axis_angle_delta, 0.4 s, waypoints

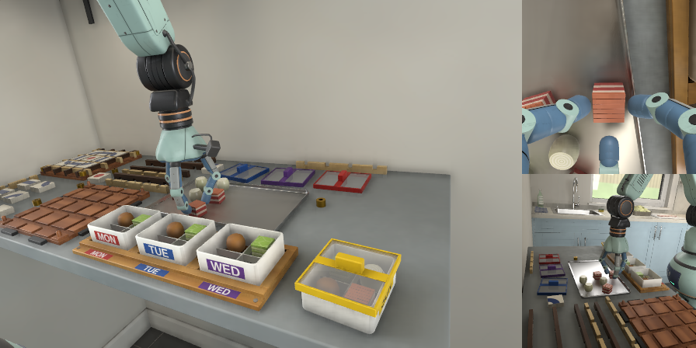R 382 158 892, -1 -1 -100, -90 44 1, 37, tips 0 -26 146, 23 13 147, -23 13 146. Base. Camera 63 -368 1146, 66 67 -34, 68 -73 -11

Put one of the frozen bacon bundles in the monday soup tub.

rotation: -0.07 -0.09 -0.99 0.3; gripper: 1.1; thumb: 0.0 0.7 -0.1; index: -0.9 -0.6 -0.3; middle: 0.7 -0.4 -0.2
base: -0.1 0.0 0.0
